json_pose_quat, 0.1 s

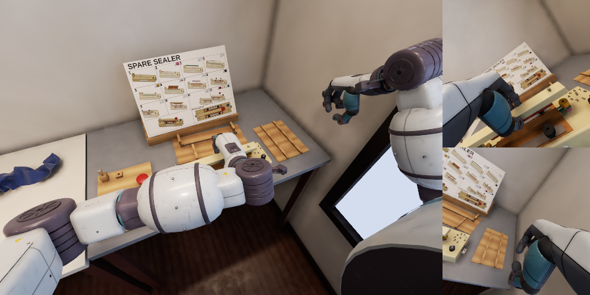R 471 -558 1081, 0 -1 -100, 97 -25 1, 10, tips 24 37 133, 26 80 136, 9 55 92. L 557 -217 956, 46 4 -89, -89 0 -46, 23, tips 21 -36 153, 33 -79 154, 9 -80 153. Base. Head -24 48. Camera 154 -32 1496, 61 -27 -75, -41 -91 0
{"right": {"position": [0.471, -0.558, 1.081], "rotation": [0.005, 0.791, 0.612, -0.001], "gripper": 0.010, "thumb": [0.024, 0.037, 0.133], "index": [0.026, 0.080, 0.136], "middle": [0.009, 0.055, 0.092]}, "left": {"position": [0.557, -0.217, 0.956], "rotation": [0.181, -0.689, 0.684, -0.156], "gripper": 0.023, "thumb": [0.021, -0.036, 0.153], "index": [0.033, -0.079, 0.154], "middle": [0.009, -0.080, 0.153]}, "base": [0.000, 0.000, 0.000], "head": [-0.419, 0.845]}

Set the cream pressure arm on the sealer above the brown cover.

{"right": {"position": [0.471, -0.558, 1.080]}, "left": {"position": [0.553, -0.218, 0.956], "rotation": [0.182, -0.689, 0.684, -0.156], "gripper": 0.008, "thumb": [0.025, -0.071, 0.139], "index": [0.032, -0.062, 0.148], "middle": [0.008, -0.066, 0.147]}}
